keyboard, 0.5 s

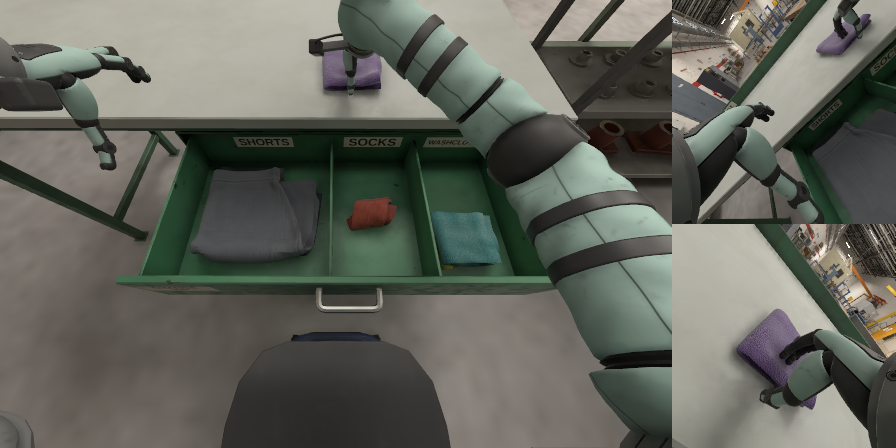R 32 317 503, 0 100 8, 0 -8 100, 50, tips 13 8 104, 17 70 105, 3 71 105. L -266 212 244, 0 100 9, 2 9 -100, 81, tips 13 31 89, 18 -110 90, 3 -110 91. Base. Head 0 45. Camera 548, 0 91 42, 100 0 0

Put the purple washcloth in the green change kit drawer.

R> f4 s11 x1
